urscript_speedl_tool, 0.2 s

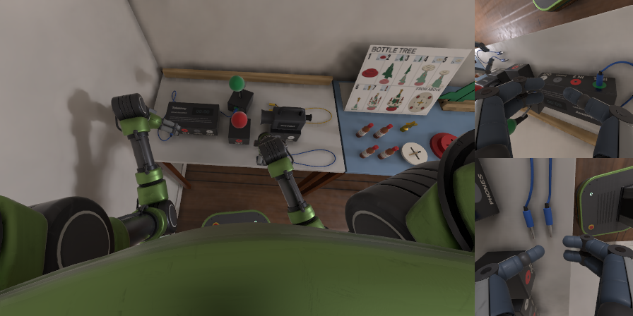R 102 792 332, -7 100 5, -5 5 -100, 25, tips 0 -22 129, 12 20 131, -12 20 131. L -260 699 395, 51 85 9, -82 45 36, 26, tips 0 22 129, 12 -21 131, -12 -21 130. Base. Camera 850, 0 93 37, 100 0 0

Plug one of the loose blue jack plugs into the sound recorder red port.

speedl(in_tool([0.084, -0.012, 0.028, -0.07, 0.15, -0.03]), a=5) # right
rq_move(204) # right
set_thumb([0.000, 0.000, 0.000]) # right
set_index([0.000, 0.000, 0.000]) # right
set_middle([0.000, 0.000, 0.000]) # right
speedl(in_tool([-0.001, -0.001, 0.001, 0.00, 0.00, 0.00]), a=5) # left
rq_move(202) # left
set_thumb([0.000, 0.000, 0.000]) # left
set_index([0.000, 0.000, 0.000]) # left
set_middle([0.000, 0.000, 0.000]) # left
set_base([0.000, 0.000, 0.00])
